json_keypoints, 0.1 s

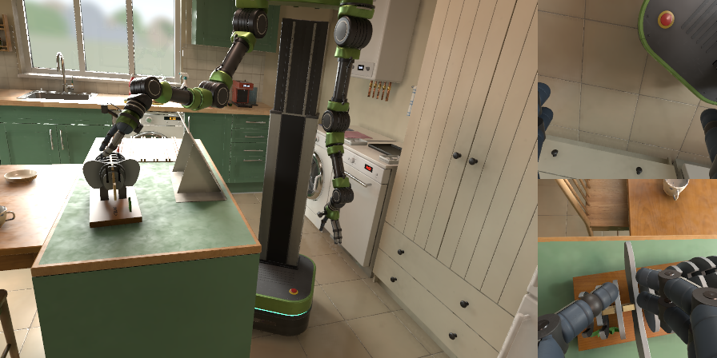R 740 -490 1095, 22 -52 -83, -84 -53 10, 15, tips 0 -17 145, 12 16 146, -12 15 146. L 145 266 628, 8 5 -100, -82 -56 -10, 126, tips 0 75 145, 12 -74 147, -12 -74 147. Base. Camera 1662 183 1427, -93 -15 -34, -19 98 9
{"right": {"points": [713.6, -427.2, 1193.7, 755.2, -480.2, 1092.8, 725.6, -498.8, 1096.5], "thumb": [0.0, -16.7, 145.0], "index": [11.5, 15.9, 146.4], "middle": [-11.5, 15.2, 146.0]}, "left": {"points": [135.3, 259.2, 747.8, 84.8, 224.7, 621.3, 204.8, 306.9, 635.3], "thumb": [0.0, 75.2, 145.4], "index": [11.5, -74.1, 146.5], "middle": [-11.5, -74.1, 146.5]}, "base": [0.0, 0.0, 0.000]}

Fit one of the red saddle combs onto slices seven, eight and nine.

{"right": {"points": [714.3, -419.5, 1186.9, 755.7, -472.6, 1086.1, 726.4, -491.0, 1089.7], "thumb": [0.0, -16.5, 145.0], "index": [11.5, 15.3, 146.4], "middle": [-11.5, 15.5, 146.1]}, "left": {"points": [135.2, 259.2, 747.9, 84.7, 224.6, 621.4, 204.7, 306.8, 635.4]}, "base": [0.1, 0.1, 0.000]}
